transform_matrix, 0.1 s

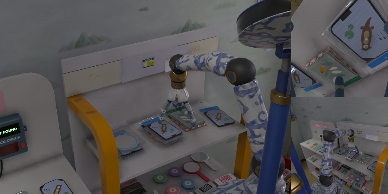R 509 54 111, -1 -1 -100, 96 29 -1, 142, tips 0 -82 147, 69 40 147, -69 40 146. Base. Camera -607 900 950, 75 -46 -47, -53 -85 -2
matrix: -0.287 0.958 -0.009 0.509 0.958 0.287 -0.008 0.054 -0.005 -0.011 -1.000 0.111; gripper: 0.142; thumb: 0.000 -0.082 0.147; index: 0.069 0.040 0.147; middle: -0.069 0.040 0.146
base: 0.000 0.000 0.000

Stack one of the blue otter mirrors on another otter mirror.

matrix: -0.099 0.995 0.006 0.532 0.995 0.099 -0.003 0.085 -0.003 0.006 -1.000 0.081; thumb: 0.000 -0.080 0.146; index: 0.070 0.040 0.147; middle: -0.069 0.041 0.146
